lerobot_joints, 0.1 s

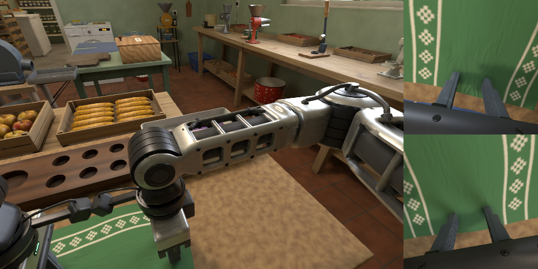R joints 87 16 -92 115 86 -88 -2, 316 1 793, 0 0 -100, 98 18 0, 44. L joints 81 59 -87 140 84 -91 1, 284 189 793, 0 1 -100, -98 -19 0, 38. Torso joints 273. Base. Head -12 35. Camera 125 -18 1163, 80 -17 -57, -21 -98 0
{"right_j1.pos": 87.3, "right_j2.pos": 16.3, "right_j3.pos": -92.4, "right_j4.pos": 115.1, "right_j5.pos": 86.2, "right_j6.pos": -88.2, "right_j7.pos": -1.6, "right_grip.pos": 40, "left_j1.pos": 81.1, "left_j2.pos": 59.5, "left_j3.pos": -87.0, "left_j4.pos": 139.9, "left_j5.pos": 83.6, "left_j6.pos": -90.7, "left_j7.pos": 0.9, "left_grip.pos": 35, "t1.pos": 272.9, "forward.pos": 0.0, "left.pos": 0.0, "turn_left.pos": 0.0, "pan.pos": -12.0, "tilt.pos": 35.0}

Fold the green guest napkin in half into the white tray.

{"right_j1.pos": 86.8, "right_j2.pos": 16.4, "right_j3.pos": -92.7, "right_j4.pos": 114.7, "right_j5.pos": 86.2, "right_j6.pos": -87.8, "right_j7.pos": -2.6, "right_grip.pos": 37, "left_j1.pos": 80.9, "left_j2.pos": 59.5, "left_j3.pos": -87.2, "left_j4.pos": 139.9, "left_j5.pos": 83.2, "left_j6.pos": -90.6, "left_j7.pos": 0.9, "left_grip.pos": 32, "t1.pos": 272.4, "forward.pos": -0.1, "left.pos": 0.0, "turn_left.pos": 0.0, "pan.pos": -11.8, "tilt.pos": 35.0}
